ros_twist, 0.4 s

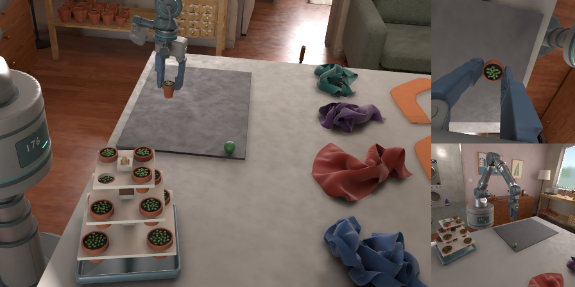R 479 220 1002, -7 0 -100, -100 -5 7, 38. Base. Camera 960 -966 1679, -21 79 -57, 96 29 5

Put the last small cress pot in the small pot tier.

twist: {linear: {x: 0.032, y: -0.212, z: 0.090}, angular: {x: 0.00, y: 0.00, z: -0.17}}
gripper: {position: 0.027}
cmd_vel: {linear: {x: 0.000, y: 0.000}, angular: {z: 0.000}}
